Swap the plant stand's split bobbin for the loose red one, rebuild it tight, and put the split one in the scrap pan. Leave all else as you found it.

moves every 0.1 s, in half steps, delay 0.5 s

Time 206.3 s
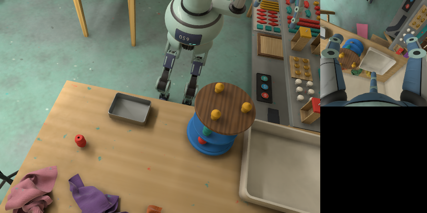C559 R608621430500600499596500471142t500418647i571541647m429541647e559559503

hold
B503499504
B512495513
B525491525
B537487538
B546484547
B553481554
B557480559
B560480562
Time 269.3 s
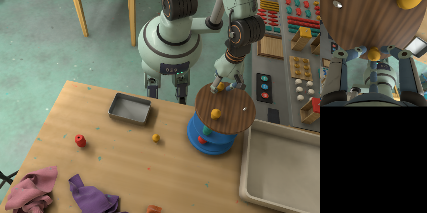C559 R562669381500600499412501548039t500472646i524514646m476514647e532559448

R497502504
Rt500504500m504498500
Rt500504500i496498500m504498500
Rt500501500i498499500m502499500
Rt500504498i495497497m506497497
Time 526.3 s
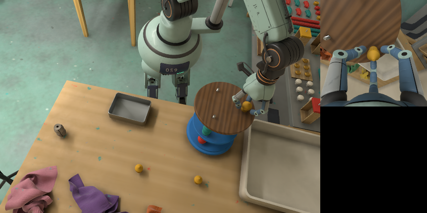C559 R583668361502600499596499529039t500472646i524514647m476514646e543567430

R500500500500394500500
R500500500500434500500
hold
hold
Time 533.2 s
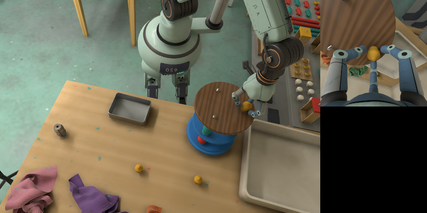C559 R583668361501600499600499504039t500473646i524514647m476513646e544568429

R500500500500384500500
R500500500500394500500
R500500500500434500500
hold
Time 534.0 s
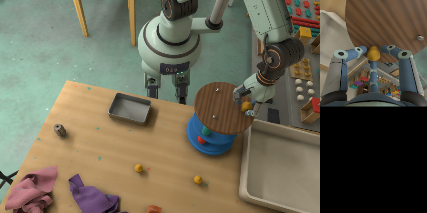C559 R583668361501600499493501600039t500473646i524514647m476513646e544568429

Rt500504500i496498500m503498500
Rt500504500i496497500m503498500
Rt500504500i497498500m503498500
Rt500502499i497498498m502499499
Rt500504497i493496496m506497497
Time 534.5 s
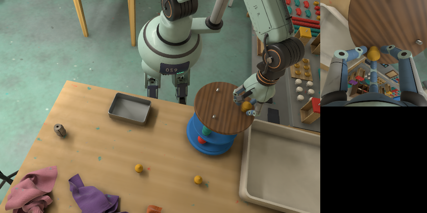C559 R583668361501600499492501600034t500475646i522513647m478512646e544568429

Rt500508496i489494494m510494495
R500500500500526500500
R500500500500572500500i490494496m509495496
R500498500500604500500
R500498500500612500500t500507498i490495496
R500500500500616500500m508494496
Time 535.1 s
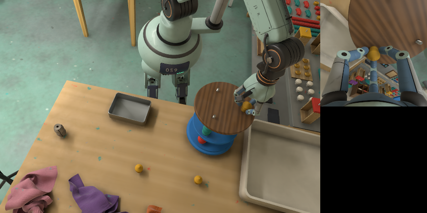C559 R583669361501600499492501600028t500478646i519511646m481511646e544568429

R500500500502614500500
R500500500502614500500
R500500500500614500500
R500500500500616498500
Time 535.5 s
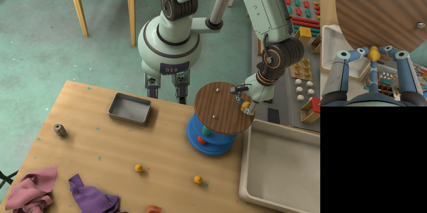C559 R583669361501600499547500588027t500479646i519510646m481511646e544568429

R500500500502616498500
R500500500502616500500
R500500500502616500500
R500500500500616500500
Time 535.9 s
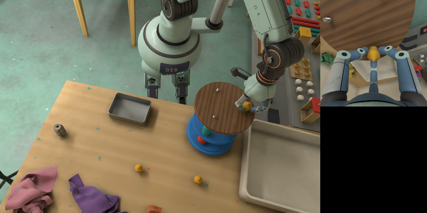C559 R583669361501600499598500521027t500479646i519510646m481511646e544568429

R500500500500614500500
R500500500500616498500
R500500498502614498500i489496496m508493496
R500500500502614500500
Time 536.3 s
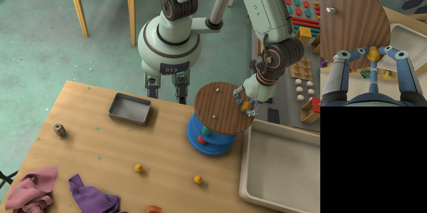C559 R583669361501600499579499438027t500479646i519510646m481511646e544568429

R500500500500618500500
R500500500500616500500
R500500500502616500500
R500500500502616500500
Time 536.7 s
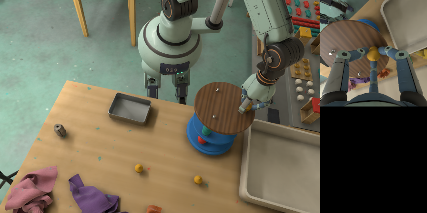C559 R583669361501600499513499401027t500479646i519510646m481511646e544568429

R500500500500616500500
R500500500500616500500
R500500500500616500500
R500500500500588500500
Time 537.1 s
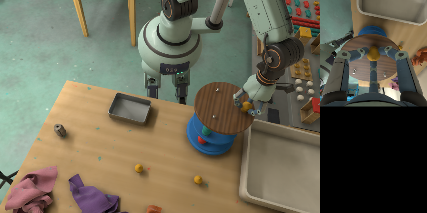C559 R583669361501600499426500433027t500479646i518511646m481511646e544568429

R500500500500544500500
hold
hold
R500500500500498500500t500505498i493497497m506495497
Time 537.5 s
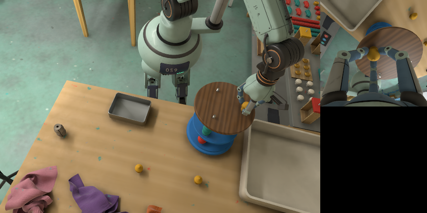C559 R583669361501600499401501514027t500479646i518511646m481511646e544568429

R500500500500496500500t500502499i498499499m502498499
R500500500500492500500t500499500i501500500m499501500
R502500500500482500500t500497500i503501500m498502500
R502500500500452500500t500496500i504502500m497502500
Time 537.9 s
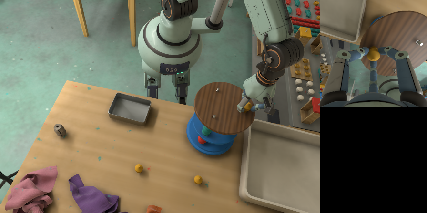C559 R583669361501600499409501542027t500479646i518511646m481511646e544568429

R500500500500418500500
R500500502500398500500t500498500i503502500
R500500502498388500500t500498500
R500500500498386500500
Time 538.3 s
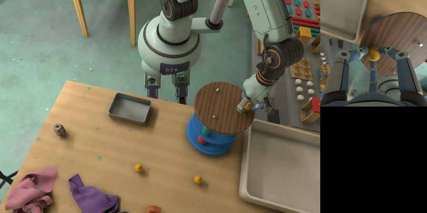C559 R583669361501600499407501538030t500477646i519511646m479511646e544568429

R500500500500386500500m499501500
R500500498500384500500m499501501
R500500498498384500500
R500500500498382500500
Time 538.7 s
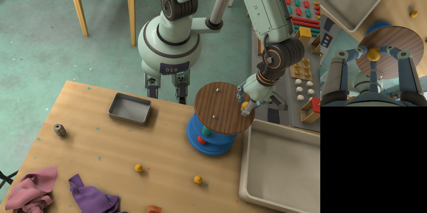C559 R583669361501600499403501476037t500473646i523513646m477513646e544568429

R500500502500384500500
R500500500500384500500
R500500500498384500500
R500500500498386500500
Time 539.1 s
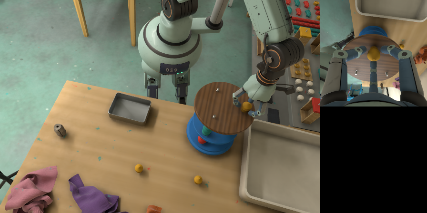C559 R583669361501600499446500416039t500472646i524514646m476514646e544568429

R500500500498386502500
R500500500498384502500
R500500500500386500500
R500500500500382500500
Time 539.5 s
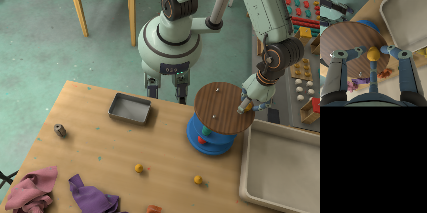C559 R583669361501600499541499409040t500472646i524514646m476514647e544568429

R500500500498382500500
R500500500498384500500
R500500500498384502500
R500500500498384502500
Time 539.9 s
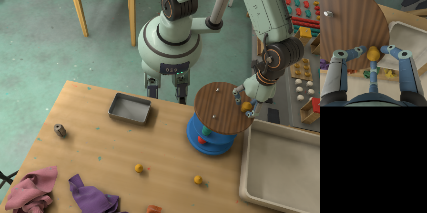C559 R583669361501600499592498461040t500472646i524514646m476514647e544568429

R500500500500386500500
R500500500500386500500
R500500500498394500500
R500500500498436500500
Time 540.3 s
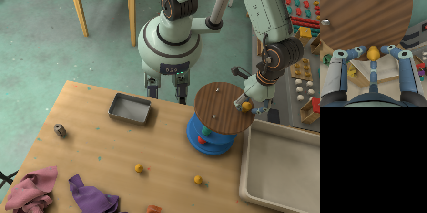C559 R583669361501600499583499556040t500472646i524514646m476514647e544568429

R500500500500476500500
hold
hold
Rt500504500i496497500m505497500
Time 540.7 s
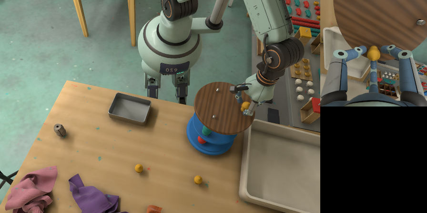C559 R583669361501600499511501599040t500472646i524514646m476514647e544568429

hold
Rt500504500i496498500m505497500
Rt500504500i496498500m504498500
Rt500501500i498499499m502499499
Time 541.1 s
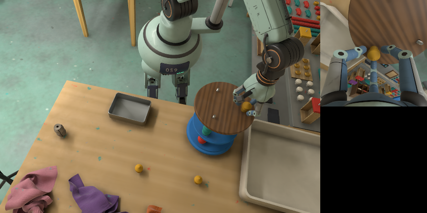C559 R583669361501600499491501600040t500472646i524514646m476514647e544568429

Rt500503499i494497498m506497497
Rt500506497i490495495m510494495
hold
R500498500500508500500i491495496
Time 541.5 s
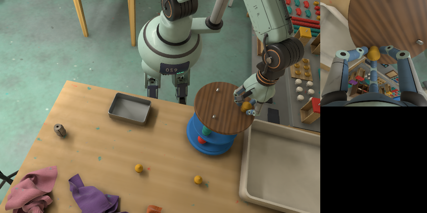C559 R583669361501600499492501600028t500478646i520511647m482511646e544568429

R500498500500548500500
R500498500500592500500t500506498i491495496
R500498500502612500500
R500500500502614500500i490495495m509494495
R498500500502616500500t500507497
R498498500500616500500
R500498500500616500500
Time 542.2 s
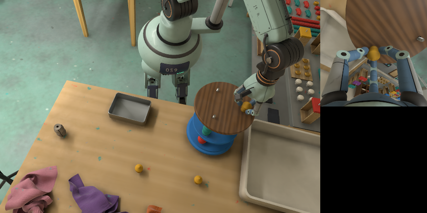C559 R583669361501600499517501599027t500478646i519511646m482510646e544568429

R500498500502614500500
R500498500502614498500
R500498502502616500500
R500498502502616500500
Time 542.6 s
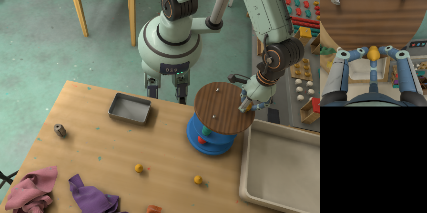C559 R583669361501600499586499551027t500478646i519511646m482510646e544568429

R500500502500616500500
R500498502500616500500
R500498500500616498500
R500498500500614498500
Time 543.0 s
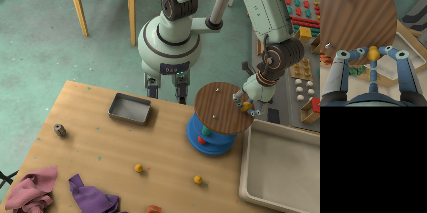C559 R583669361501600499594499467027t500478646i519511646m482510646e544568429

R502498500502614500500
R502498500502614500500
R502498500500614500500
R502498500500616500500
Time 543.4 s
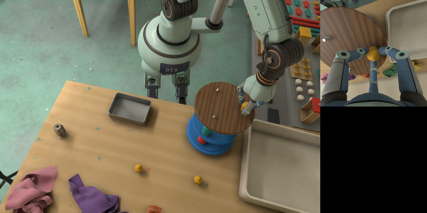C559 R583669361501600499545499411027t500478646i519511646m482510646e544568429

R502498500500616498500
R500498500500618498500
R500498500500618500500
R502498500502614500500
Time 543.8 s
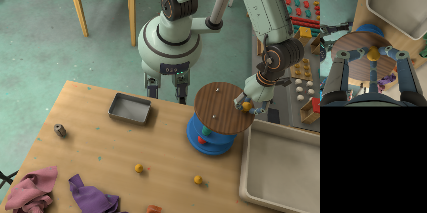C559 R583669361501600499451500413027t500478646i519511646m482510646e544568429

R502498500502606500500
R500498498500566500500
hold
R500498500500504500500
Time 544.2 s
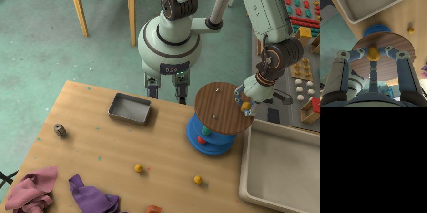C559 R583669361501600499402501482027t500478646i519511646m482510646e544568429

hold
hold
R500498500500498500500t500505498i493495497m507496497
R500498498500496500500t500502499i498498499m502498499
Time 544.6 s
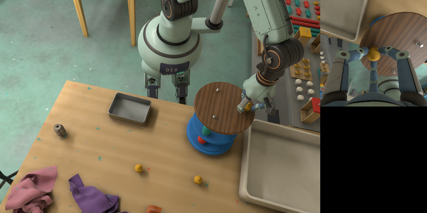C559 R583669361501600499409501542027t500478646i519511646m482510646e544568429

R500498498500490500500t500499500i501501500m499501500
R500498500498482500500t500497500i503501500m498502500
R500498500498452500500t500496500i503501500m498502500
R500500500500418500500t500498500
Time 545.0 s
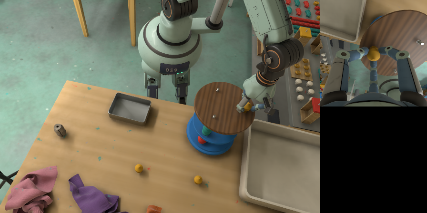C559 R583669361501600499410501543027t500478646i519511646m482510646e544568429

R500500500500398500500
R498500500500388500500t500499500i501501500m498501500
R498500500498388500500i501501500m498501500
R500502500498386500500t500498501i502501500m498501500
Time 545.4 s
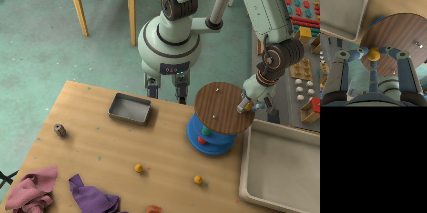C559 R583669361501600499405501531032t500476646i521512646m480512646e544568429

R500500500500382500500
R500500500500384500500
R500500500498384500500m499500500
R500500500498386500500
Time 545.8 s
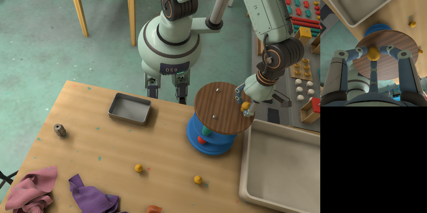C559 R583669361501600499410501456036t500474646i523513646m478513646e543568429

R500500500498386500500
R500500500500384502500
R500500500500384502500
R500500500498384500500
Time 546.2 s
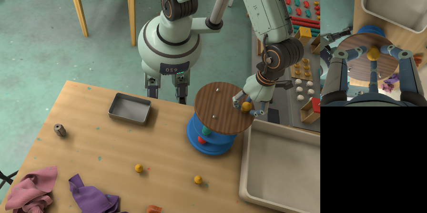C559 R583669361501600499477500403039t500472647i524514646m476514646e543568429

R500500500498384500500
R500500500500386500500
R500500500500386500500
R500500500498384500500
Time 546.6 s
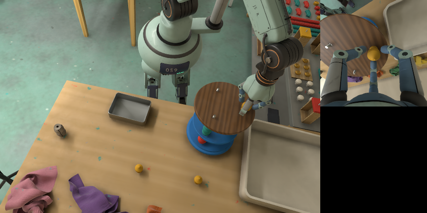C559 R583669361501600499559499419040t500472647i524514646m476514646e544568429

R500500500498382500500
R500500500498384502500
R500500500498386502500
R500500500500384500500
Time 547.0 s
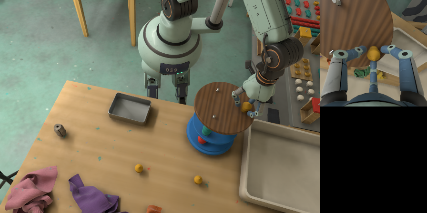C559 R583669361501600499600499493040t500472647i524514646m476514646e544568429

R500500500500384500500
R500500500498392500500
R500500500498432500500
hold
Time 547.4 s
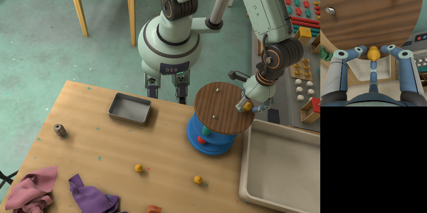C559 R583669361501600499569500572040t500472647i524514646m476514646e544568429

hold
hold
Rt500505500i497498500m504498500
R502500500
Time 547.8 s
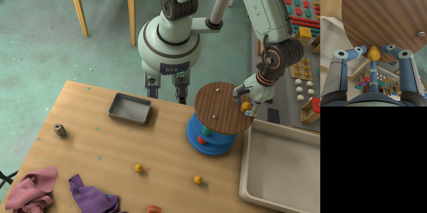C559 R583669361501600499495501600040t500472647i524514646m476514646e544568429

Rt500505500i497498500m504498500
Rt500504500i497498500m504498500
Ri497498500m504498500
R500500502t500500499i497498501
Rt500503499i498499499m503498499
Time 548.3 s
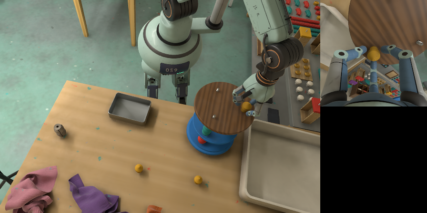C559 R583669361501600499491501600036t500475647i523513646m477513646e544568429

Rt500507497i494497497m507496496
Rt500511496i490495495m511494495
hold
R500498500500522500500
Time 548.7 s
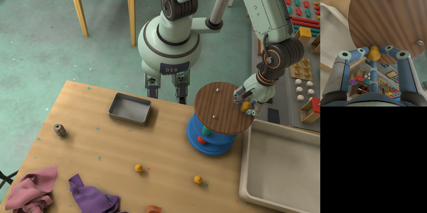C559 R583669361501600499492501600029t500478647i520511647m481511647e544568429

R500498500502566500500
R500500500502596500500
R500500502500602500500
R500498502500606500500
R500500502502606500500
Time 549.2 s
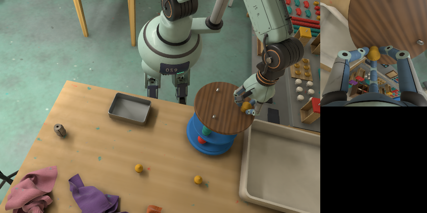C559 R583669361501600499498501600027t500479646i520511646m482511646e544568429

R500500502502606500500
R502498502502604500500
R502500502500604498500
R502500502500606498500
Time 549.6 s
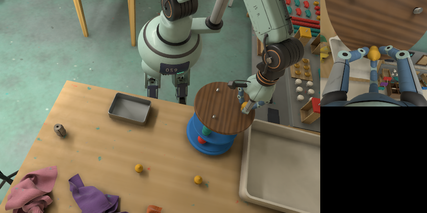C559 R583669361501600499567500574027t500479646i520511646m482511646e544568429

R502498500502604500500
R502500500502606500500
R502500500500604498500
R502500500500606498500
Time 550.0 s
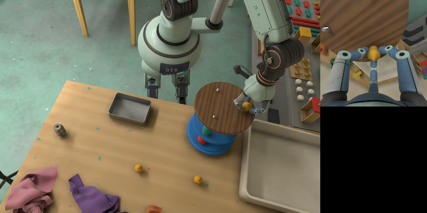C559 R583669361501600499600499504027t500479646i520511646m482511646e544568429

R502500500502606500500m509493495
R502500500502604500500
R502500500500604498500
R502500500500606498500
